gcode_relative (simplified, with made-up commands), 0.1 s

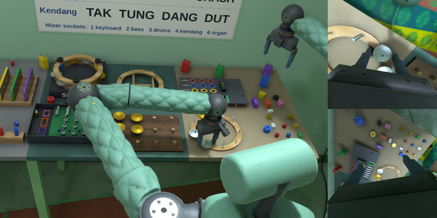R 922 -173 281, 0 0 -100, -68 -73 0, 110. L 612 86 19, 0 0 -100, -43 90 0, 60. Base. Camera -487 271 1166, 74 1 -67, 10 -99 10

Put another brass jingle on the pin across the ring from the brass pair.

T2 G91 G1 X0.0 Y-0.1 Z4.1
